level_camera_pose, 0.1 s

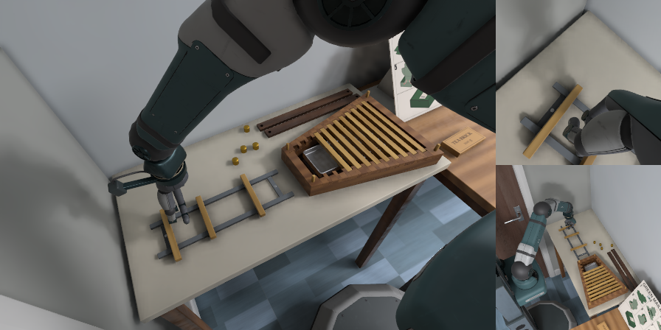R -190 536 281, 18 82 -54, -33 57 75, 0, tips 33 63 107, 20 42 64, 5 43 114. Base. Camera 594, -7 78 63, 100 9 0
R452634320518582446467557575000t500500500i500500500m500500500 B500500500

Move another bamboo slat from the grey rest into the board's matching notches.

R447635318518582446467557575000t500501500i500499500m500500499
